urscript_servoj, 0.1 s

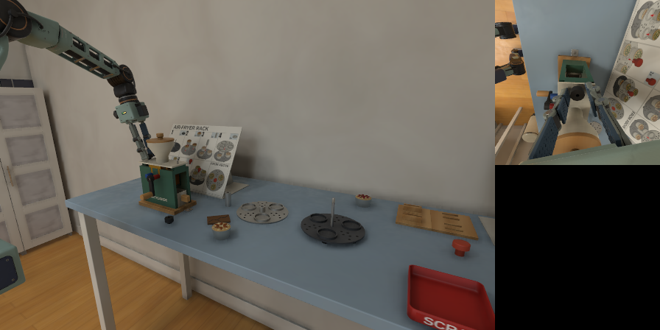R joints -25 31 -15 82 -8 68 89, 578 73 192, 7 -24 -97, 96 27 0, 34. Torso joints 349. Base. Camera -81 -690 373, 86 45 -25, 46 -89 -2
servoj([-0.4342, 0.5327, -0.2534, 1.4237, -0.1386, 1.1874, 1.5591])
rq_move(192)
set_torso([0.349])
set_base([0.000, 0.000, 0.0000])

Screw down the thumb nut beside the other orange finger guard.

servoj([-0.3622, 0.4283, -0.1578, 1.5770, -0.1830, 1.0169, 1.1220])
rq_move(203)
